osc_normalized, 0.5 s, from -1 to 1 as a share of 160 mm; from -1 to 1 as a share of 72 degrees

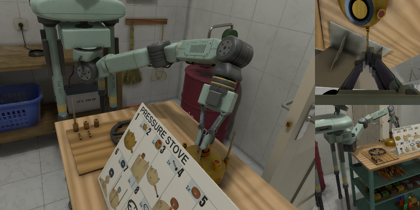R 874 153 198, 21 -38 -90, 88 48 0, 6. Base. Camera 1225 -196 563, -76 43 -49, 46 89 7

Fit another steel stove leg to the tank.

[-0.001, -0.002, -0.070, 0.000, 0.000, 0.000, 1.00, 0.000, 0.000, 0.000]
